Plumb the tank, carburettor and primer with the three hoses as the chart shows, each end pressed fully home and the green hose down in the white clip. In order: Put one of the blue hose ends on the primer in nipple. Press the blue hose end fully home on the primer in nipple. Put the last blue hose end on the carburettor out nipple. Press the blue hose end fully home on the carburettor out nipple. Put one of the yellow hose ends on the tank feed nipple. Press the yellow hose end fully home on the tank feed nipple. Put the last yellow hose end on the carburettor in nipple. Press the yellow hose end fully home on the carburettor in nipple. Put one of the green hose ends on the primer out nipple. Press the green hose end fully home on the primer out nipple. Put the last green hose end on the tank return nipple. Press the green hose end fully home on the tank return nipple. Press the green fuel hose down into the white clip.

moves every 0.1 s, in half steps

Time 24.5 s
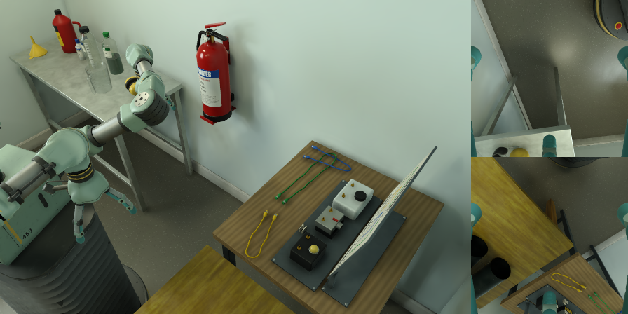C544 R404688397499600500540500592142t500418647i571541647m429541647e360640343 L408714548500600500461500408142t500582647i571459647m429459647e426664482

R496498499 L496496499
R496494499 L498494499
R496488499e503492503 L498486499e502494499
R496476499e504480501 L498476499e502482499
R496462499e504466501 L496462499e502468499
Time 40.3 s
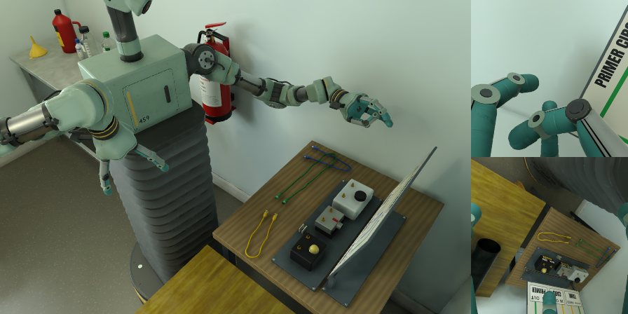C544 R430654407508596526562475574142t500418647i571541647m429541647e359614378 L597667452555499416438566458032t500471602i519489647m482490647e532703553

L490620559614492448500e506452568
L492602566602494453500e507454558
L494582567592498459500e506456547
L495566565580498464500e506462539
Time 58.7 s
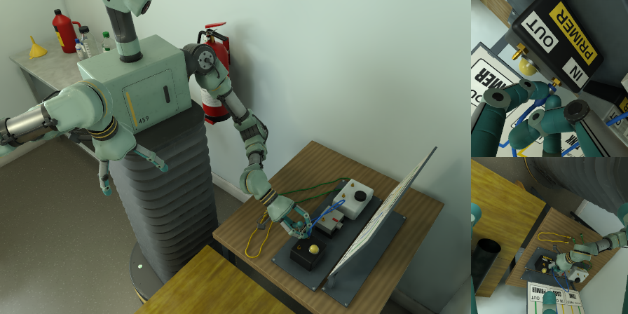C544 R430654407508596526562475574142t500418647i571541647m429541647e359614378 L547753422569549447476585547016t500471602i507496644m489499645e508729524

L507478498
L504482499e510492492
L502486501
hold
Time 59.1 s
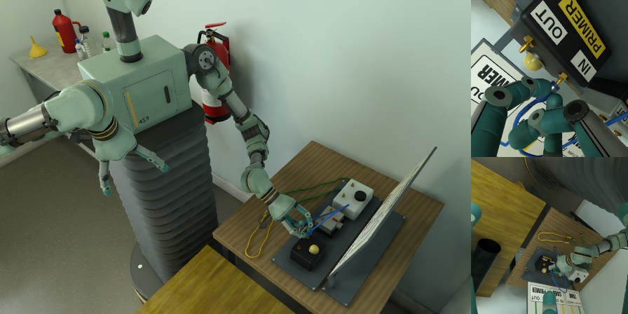C544 R430654407508596526562475574142t500418647i571541647m429541647e359614378 L548750421569549447476585547016t500471602i509498644m490500644e509728523

hold
hold
hold
hold
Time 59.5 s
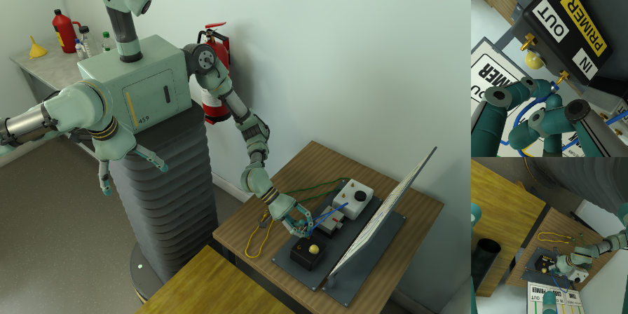C544 R430654407508596526562475574142t500418647i571541647m429541647e359614378 L547750421569549447476585547016t500471602i508498644m490500644e510728523

L499500502
L499502502
L499506504
L497510503
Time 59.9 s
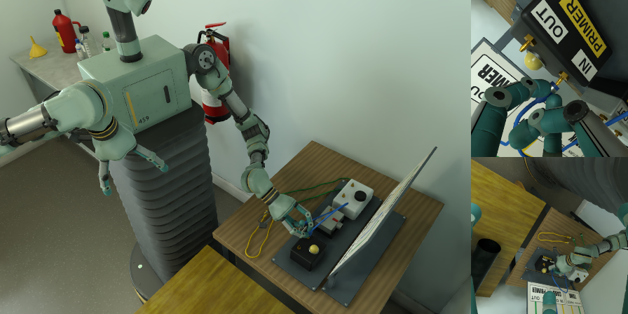C544 R430654407508596526562475574142t500418647i571541647m429541647e359614378 L547750421569549447476585547016t500471602i508498644m489499644e509728523

L497514503
L497518503
L497516503
L498516506
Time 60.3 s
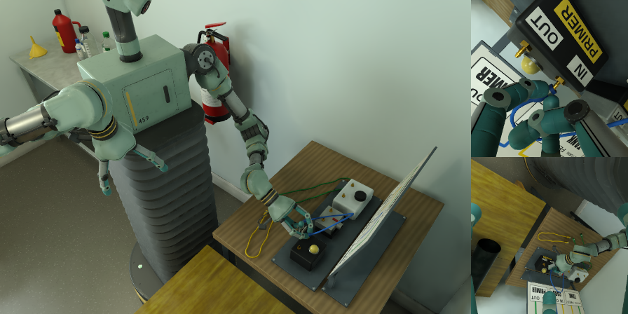C544 R430654407508596526562475574142t500418647i571541647m429541647e359614378 L547752421569548446476585547017t500471602i508495645m489496645e509728523

hold
hold
L499508504
hold
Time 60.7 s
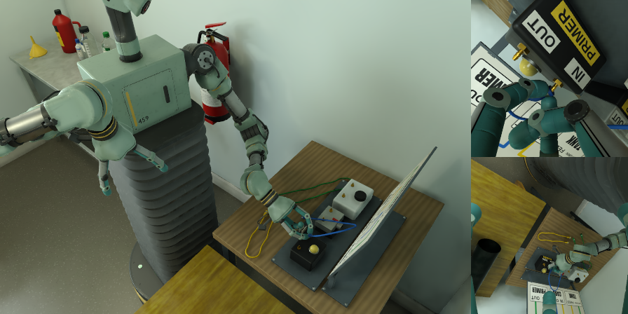C544 R430654407508596526562475574142t500418647i571541647m429541647e359614378 L547753422569548446476585546018t500471602i509495645m490493645e509728524

hold
hold
hold
hold
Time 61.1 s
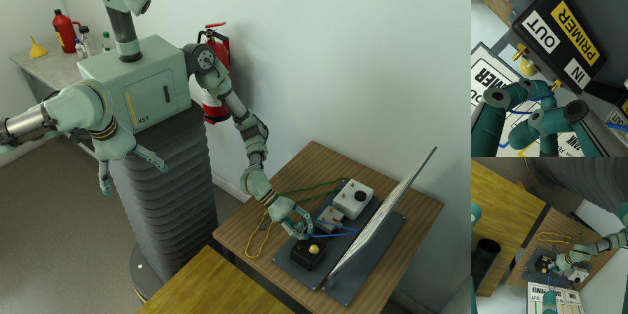C544 R430654407508596526562475574142t500418647i571541647m429541647e359614378 L547753421569548446476585546018t500471602i509495645m490493645e509728524

hold
hold
hold
hold
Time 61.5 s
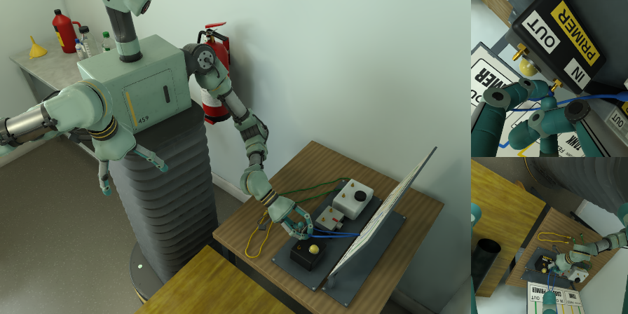C544 R430654407508596526562475574142t500418647i571541647m429541647e359614378 L547753421569548446476585546018t500471602i509495645m490493645e509728524

hold
hold
hold
L498506506
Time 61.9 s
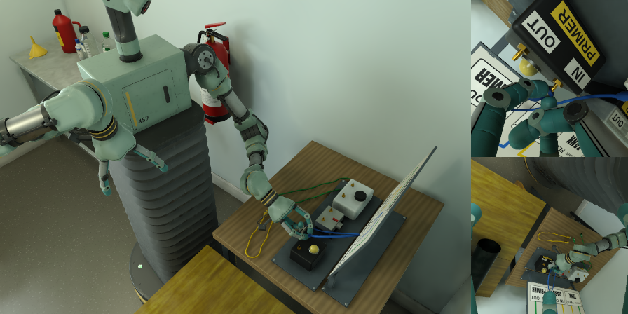C544 R430654407508596526562475574142t500418647i571541647m429541647e359614378 L547753421569548446476585546018t500471602i509495645m490493645e509728524

L498506508
L499506510
L499506512
L499504512
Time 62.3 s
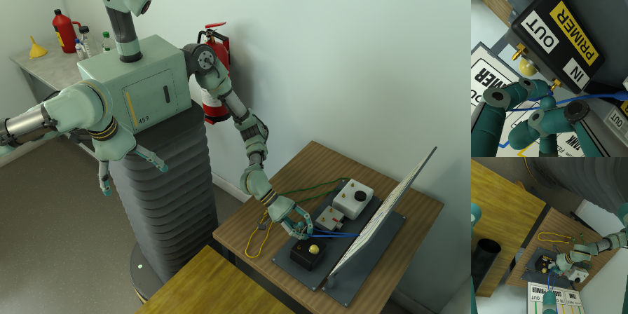C544 R430654407508596526562475574142t500418647i571541647m429541647e359614378 L547753422569548446476585547019t500471602i509495645m490492645e509728524

L499504512
hold
L499504510
hold
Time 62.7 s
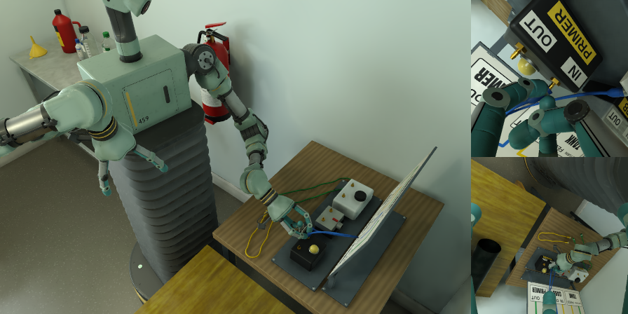C544 R430654407508596526562475574142t500418647i571541647m429541647e359614378 L547753422569548446476585547019t500471602i510494646m491492645e508728525

hold
hold
hold
hold
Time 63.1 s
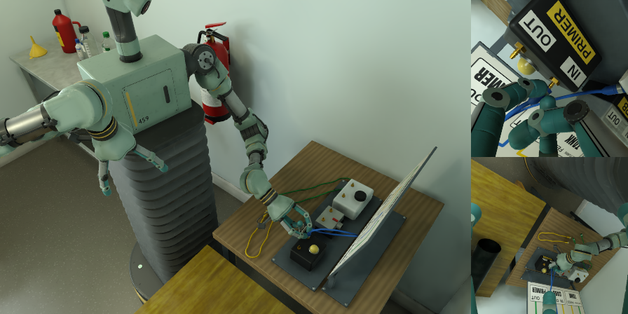C544 R430654407508596526562475574142t500418647i571541647m429541647e359614378 L546753423569548446476585547019t500471602i509494646m490492645e508728525

L500504508
L501504511
L501506513
L501506513
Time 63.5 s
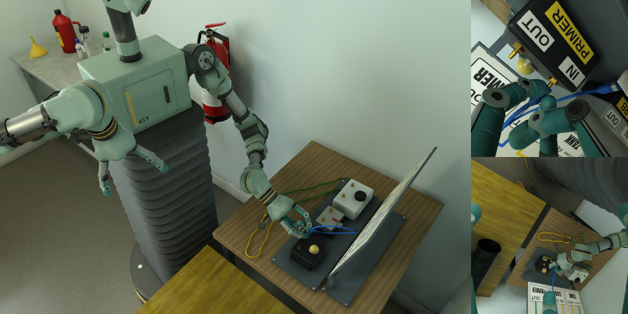C544 R430654407508596526562475574142t500418647i571541647m429541647e359614378 L546753423569549446476585547019t500471602i510494646m491493645e508728525

L501508513
L501510511
hold
hold
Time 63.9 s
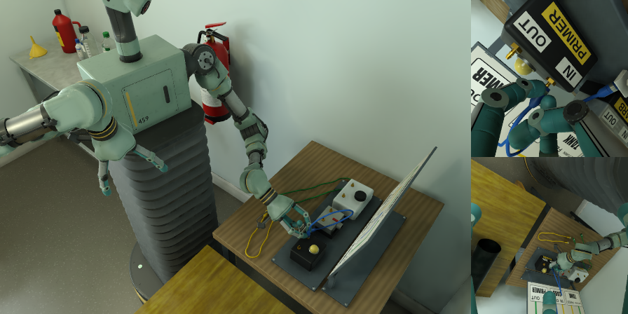C544 R430654407508596526562475574142t500418647i571541647m429541647e359614378 L546754424569548446476585546019t500471602i510492646m491493645e508728526

hold
hold
hold
Li511494500m488493500
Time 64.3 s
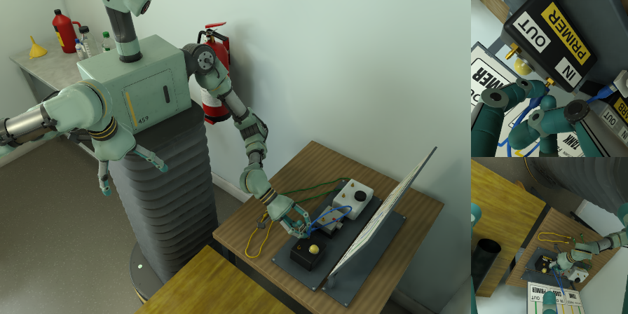C544 R430654407508596526562475574142t500418647i571541647m429541647e359614378 L546754424569548446477585546020t500471602i510492646m490493645e508728526

Li514492498m487493497
Li513493497
Li509496500m492496501
Li501501502m499500503
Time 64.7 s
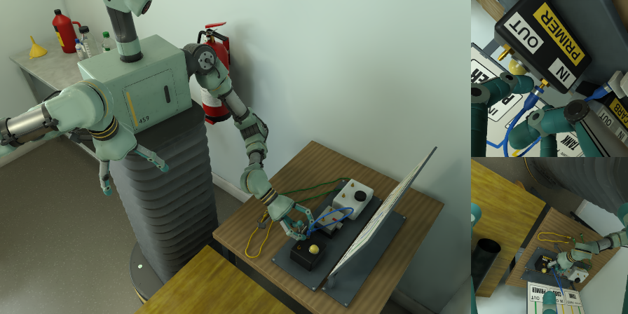C544 R430654407508596526562475574142t500418647i571541647m429541647e359614378 L547755425569549447476585547038t500471602i523485644m479486643e508729527

Li498503503m501502503
Li496503502m503503502
Lm502502501
hold
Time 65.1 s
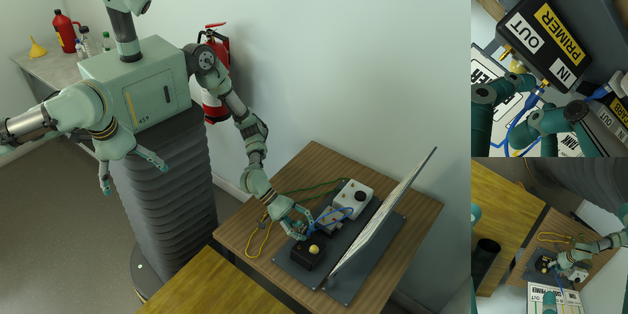C544 R430654407508596526562475574142t500418647i571541647m429541647e359614378 L547755424569549447476585547035t500471602i520488647m480488646e508729526

Li499501500
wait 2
L500494500496498501500
L498488499493496504500
L499482498489492509500
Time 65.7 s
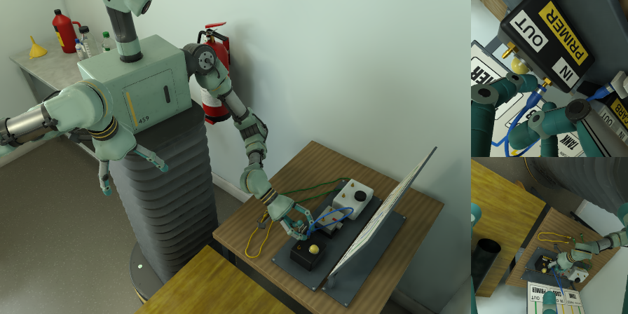C544 R430654407508596526562475574142t500418647i571541647m429541647e359614378 L547754424569549446474586544034t500471602i519488647m480489646e508729526

L499476498487490511500
L501474498484488512500e493504488
L501474498482488512500e492504490
L499478498484490512500e494502490
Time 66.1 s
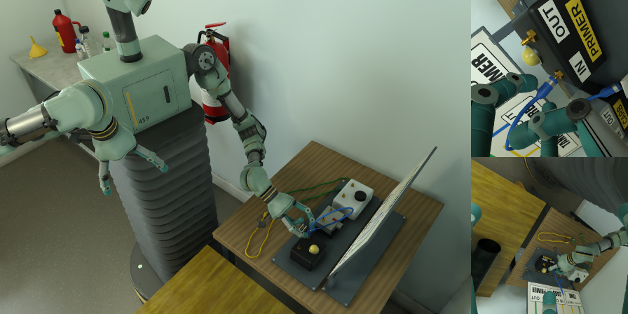C544 R430654407508596526562475574142t500418647i571541647m429541647e359614378 L547750423569549446465587534034t500471602i519488647m480489646e506730525

L499482498487492509500
L500488500
hold
hold
hold
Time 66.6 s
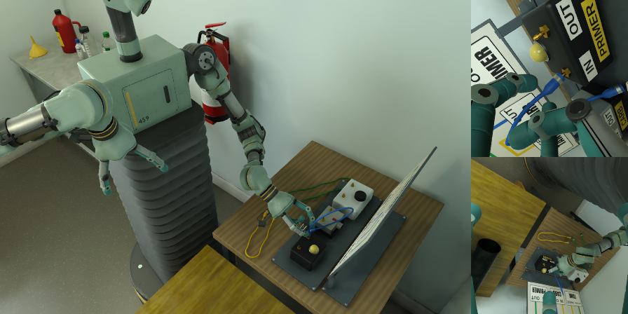C544 R430654407508596526562475574142t500418647i571541647m429541647e359614378 L547748423569549446461587530034t500471602i519488647m480489646e505730524

hold
Li492505500m509505500
Li480512493m520511494
Lm519511493
hold
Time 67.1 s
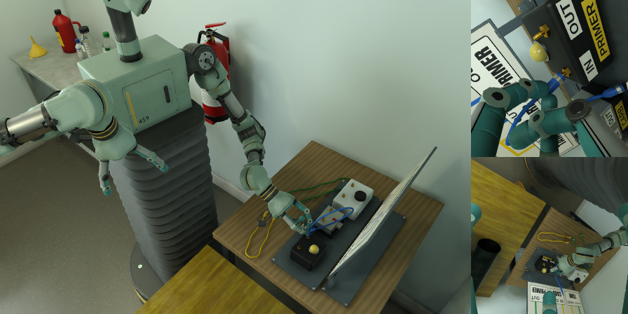C544 R430654407508596526562475574142t500418647i571541647m429541647e359614378 L547748423569549446462587530014t500471602i507496644m492496644e505730524

Li487507493m514508492
Li485507491m517508489
hold
Li484505491m517506489
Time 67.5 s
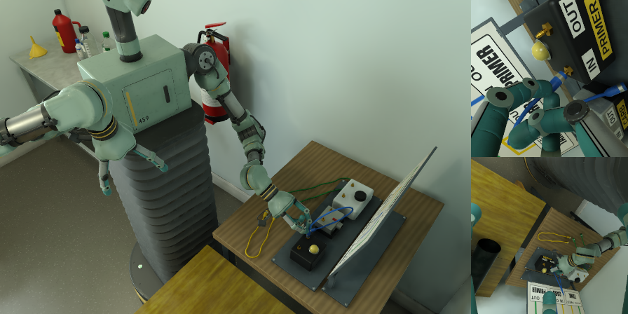C544 R430654407508596526562475574142t500418647i571541647m429541647e359614378 L547748423569548446462588529013t500471602i507499644m493499644e505730524

hold
hold
hold
L498504501504500499500
L498504499507500496500
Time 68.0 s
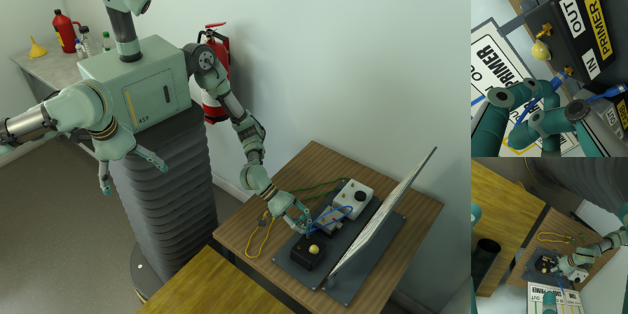C544 R430654407508596526562475574142t500418647i571541647m429541647e359614378 L547748423569548446462588530013t500471602i507499644m493499644e505730524

L499508498510500494500
L498514499510500494500
L496520501509500496500
L495526505
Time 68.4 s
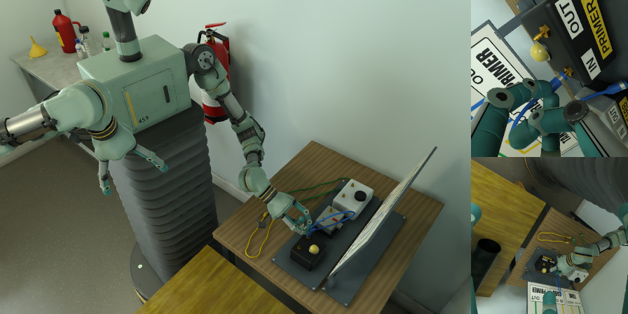C544 R430654407508596526562475574142t500418647i571541647m429541647e359614378 L547748422571548449466588534013t500471602i507498645m493497645e505730522

L495526505
L497526505
hold
hold
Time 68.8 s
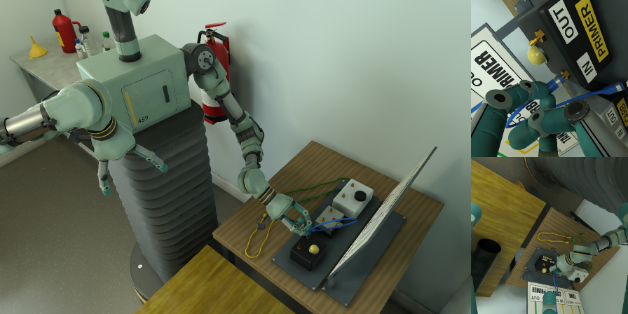C544 R430654407508596526562475574142t500418647i571541647m429541647e359614378 L546749422572547449467588534016t500471602i507494646m493493645e504730522

hold
hold
hold
Lm517512488
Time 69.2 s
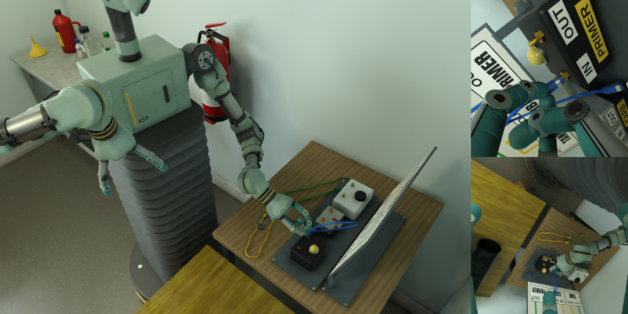C544 R430654407508596526562475574142t500418647i571541647m429541647e359614378 L546749422572547449467588534016t500471602i507493646m493493646e504731522

L496522507
L495528509
L493536511
L491542512
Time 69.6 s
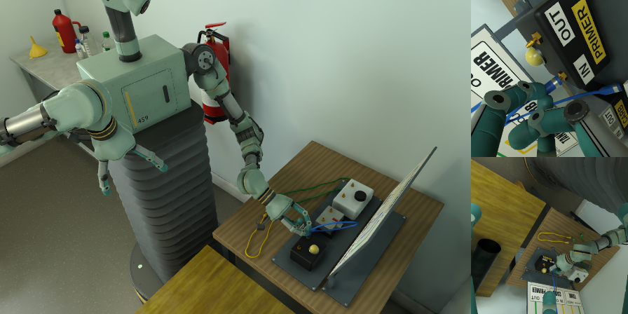C544 R430654407508596526562475574142t500418647i571541647m429541647e359614378 L546750423572547449467588534019t500471602i507491646m493490646e504731523

L491544512
L493540511
hold
L496534507505500505500
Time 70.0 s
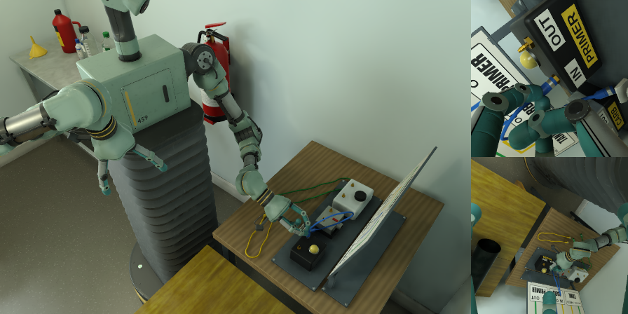C544 R430654407508596526562475574142t500418647i571541647m429541647e359614378 L545752423572546448468589533024t500471602i506486647m492486647e503731524

hold
hold
hold
L501524504
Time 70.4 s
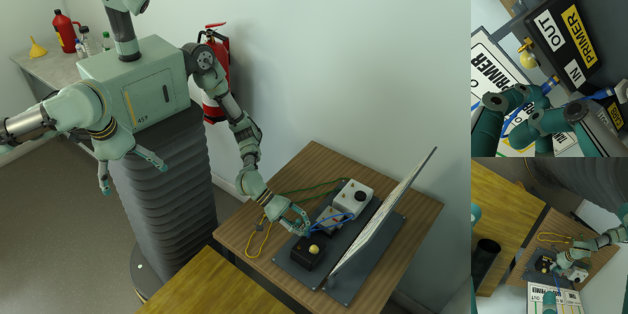C544 R430654407508596526562475574142t500418647i571541647m429541647e359614378 L545752423573545448468589533024t500471602i506486647m492486647e503731524

L501516502
L506502502e510494492
L509492498
L509486498
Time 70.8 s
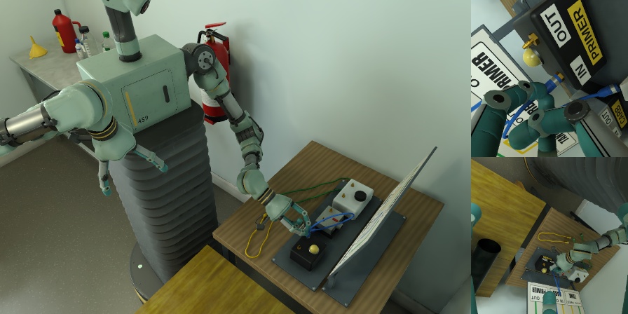C544 R430654407508596526562475574142t500418647i571541647m429541647e359614378 L546750423572547449466588534016t500471602i507494646m493493646e504731523

L507486498
hold
L501496502
hold
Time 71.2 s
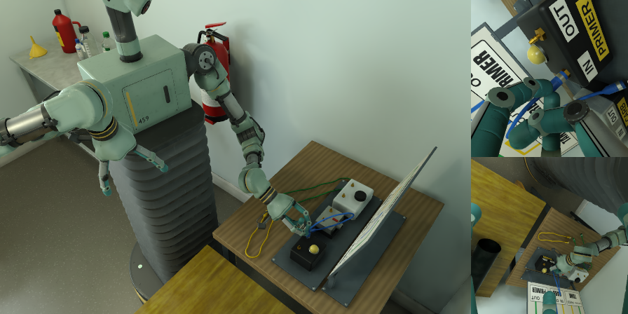C544 R430654407508596526562475574142t500418647i571541647m429541647e359614378 L547749422571548449466587535013t500471602i507499645m493499644e504730522

hold
hold
Li513492499m485492500
Lm487493499
Li513493498m487493498
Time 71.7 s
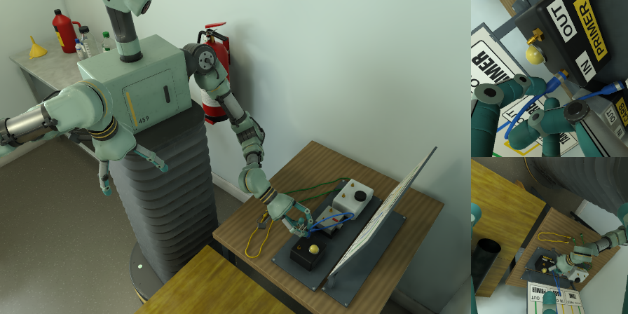C544 R430654407508596526562475574142t500418647i571541647m429541647e359614378 L547749422571549449465587535026t500471602i516494643m484494643e504730522

Li511493501m489492501
Li504496502m496495503
Li500497504m499497504
Lm502500502
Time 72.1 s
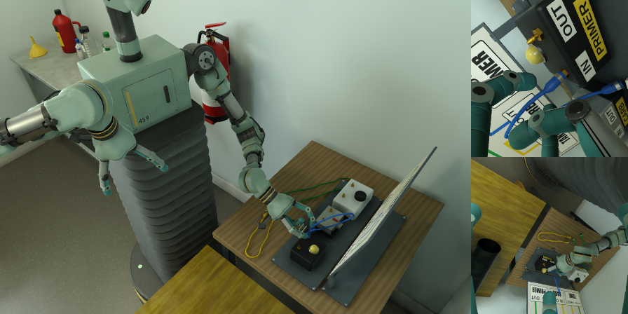C544 R430654407508596526562475574142t500418647i571541647m429541647e359614378 L547749423571549449465587535036t500471602i522489646m478488646e504730522

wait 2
Li499500500
hold
Lm501500501
hold
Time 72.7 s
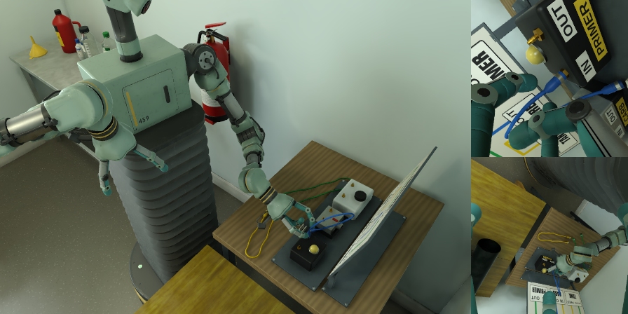C544 R430654407508596526562475574142t500418647i571541647m429541647e359614378 L547749422571549449465587535034t500471602i520488647m480489646e504730522

hold
L495494505
L491492510
L487488519497500503500
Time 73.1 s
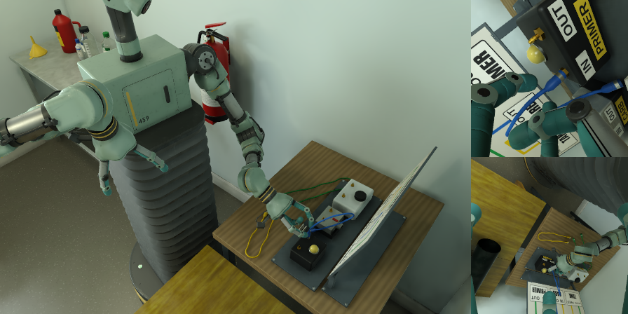C544 R430654407508596526562475574142t500418647i571541647m429541647e359614378 L546749423571549449465587535034t500471602i520488647m480489647e504731523

L487488532496498507500
L497486543494496515500
L510486548490494520500
L534488549489494526500e530484543
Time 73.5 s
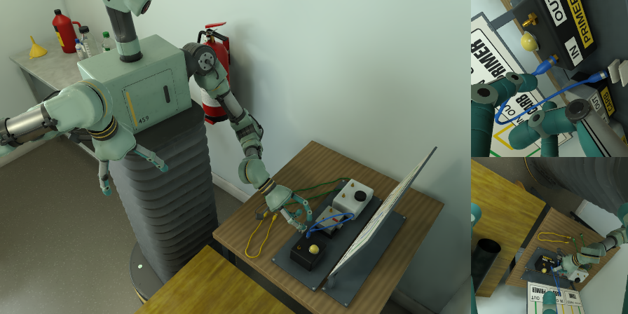C544 R430654407508596526562475574142t500418647i571541647m429541647e359614378 L546747430568553449457585531034t500471602i520488647m481489647e503731528

L552494545488494530500e544474543
L563498534488494528500
L560500523489496524500
L546500513493498517500
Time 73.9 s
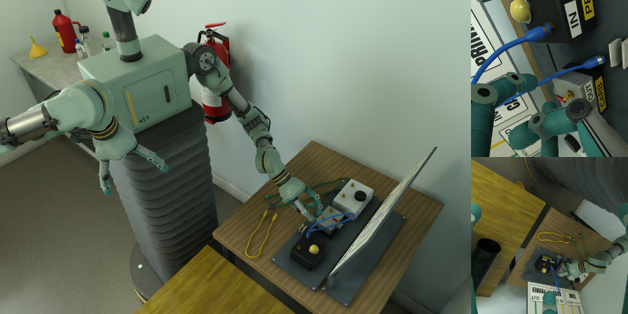C544 R430654407508596526562475574142t500418647i571541647m429541647e359614378 L556747435560560447443579524034t500471602i520488647m481489647e510727534

L531500508495498511500
hold
hold
L500496500500500500500
hold
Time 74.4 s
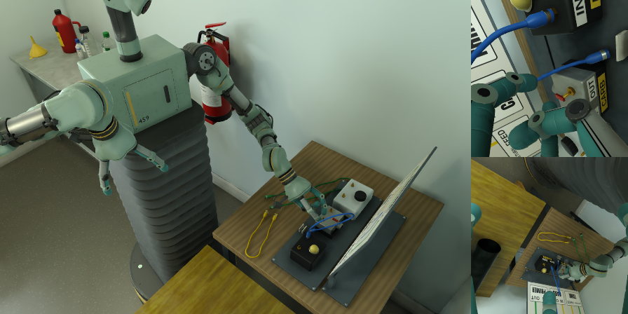C544 R430654407508596526562475574142t500418647i571541647m429541647e359614378 L558748436558561446440577522034t500471602i520488647m481489647e513725536

hold
hold
hold
L502500501
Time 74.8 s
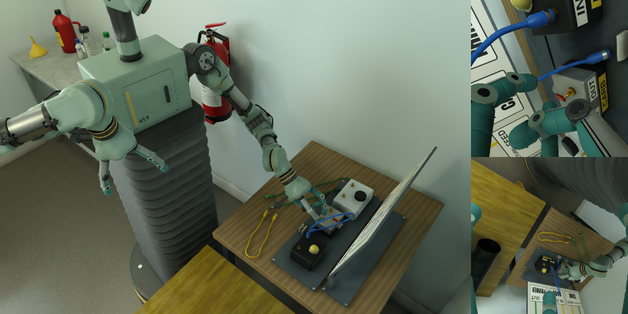C544 R430654407508596526562475574142t500418647i571541647m429541647e359614378 L558748435558561447440577522034t500471602i520488647m481489647e513725535

L505504497
L513512491
L519518484
L523522483
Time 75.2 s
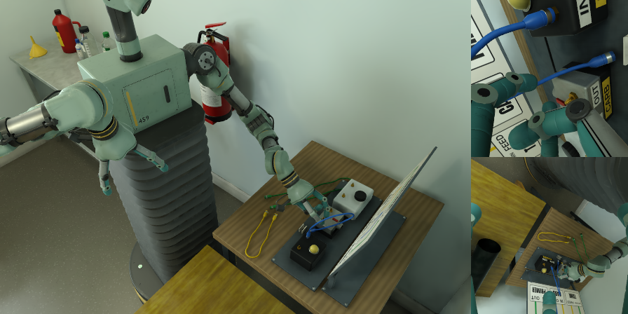C544 R430654407508596526562475574142t500418647i571541647m429541647e359614378 L561750433558561447440577522034t500471602i520488647m481489647e513725534

L521522483
L518518486
L513512491
L507508496
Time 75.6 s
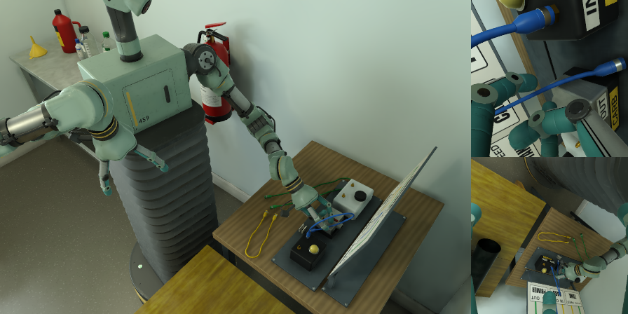C544 R430654407508596526562475574142t500418647i571541647m429541647e359614378 L564754431558561447440577522034t500471602i520488647m481489647e514725531

L503502497
L502500499
hold
hold
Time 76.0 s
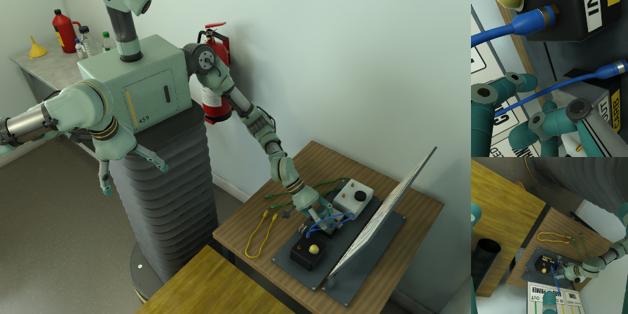C544 R430654407508596526562475574142t500418647i571541647m429541647e359614378 L565754430558561447440577522034t500471602i520488647m481489647e514725531

hold
Li492505500m508505500
Li481511494m519511494
Li482510494
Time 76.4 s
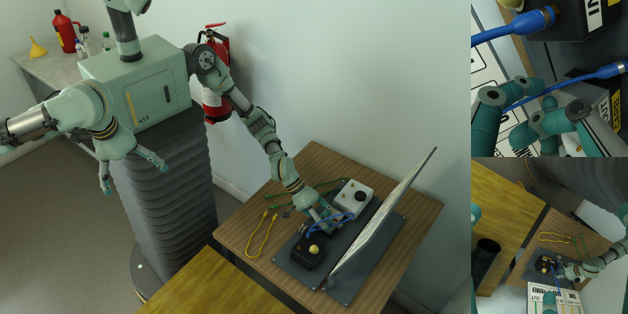C544 R430654407508596526562475574142t500418647i571541647m429541647e359614378 L565754430558561447440577522017t500471602i509495645m491496645e514724530

Li488507495
hold
Lm507501497
hold
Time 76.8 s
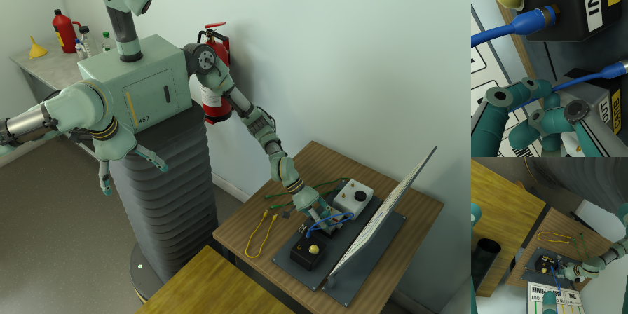C544 R430654407508596526562475574142t500418647i571541647m429541647e359614378 L565754430558561447440577522014t500471602i508498644m492499644e514724531

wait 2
L497494503
L495488503
L493478504
L490470508
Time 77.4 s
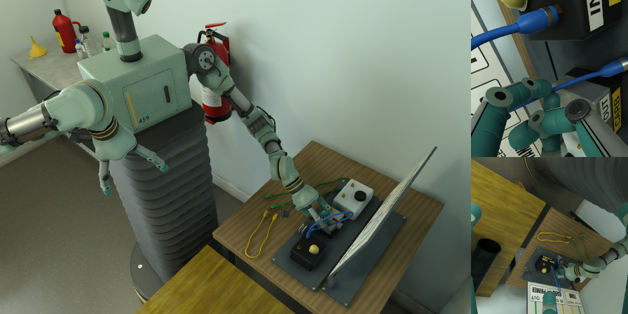C544 R430654407508596526562475574142t500418647i571541647m429541647e359614378 L564753431558561447440577522014t500471602i508498644m492499645e514725531

L484466512
L482468520e507496514
L476476529
L474484536
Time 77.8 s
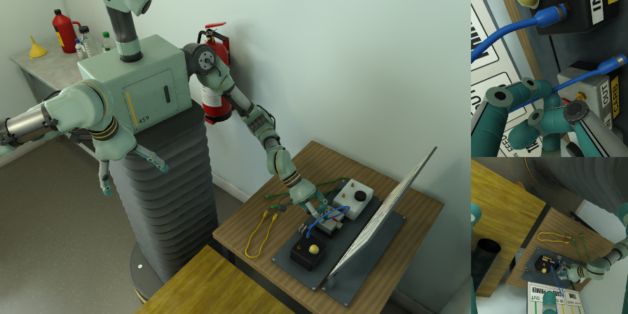C544 R430654407508596526562475574142t500418647i571541647m429541647e359614378 L561748433559561447440577522014t500471602i508498644m492499645e515724533

L470494544
L468498549
L466502551
L466504551
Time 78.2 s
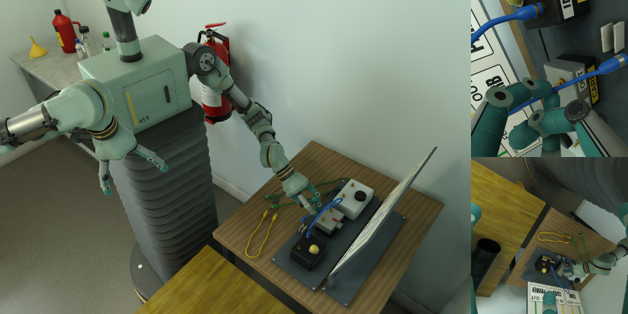C544 R430654407508596526562475574142t500418647i571541647m429541647e359614378 L556747441558561446440577522014t500471602i508498644m492499645e512725541

L469502547
L474502543
L479500532
L486500521
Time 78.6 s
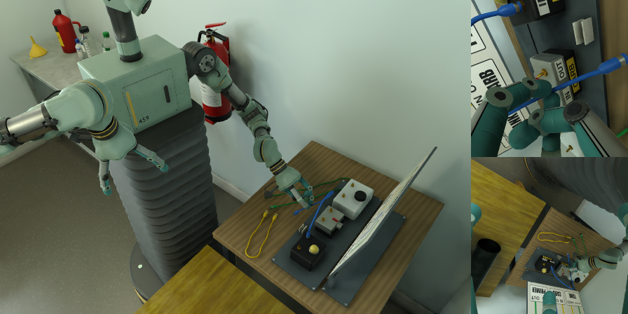C544 R430654407508596526562475574142t500418647i571541647m429541647e359614378 L551748448558561446440577522014t500471602i508498644m492499645e509726549

hold
L497500505
hold
hold
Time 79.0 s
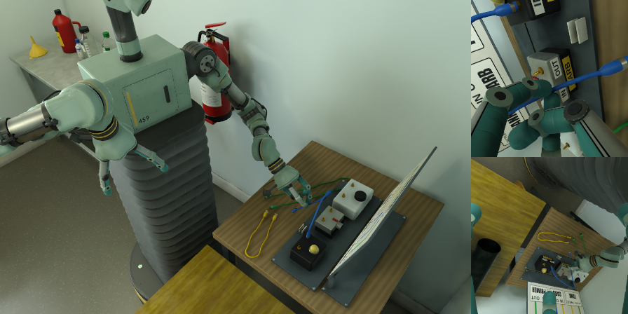C544 R430654407508596526562475574142t500418647i571541647m429541647e359614378 L550748449558561447440577522014t500471602i508498644m492499645e508726550

hold
Li508493502m492492502
Li512490502m488490502
hold
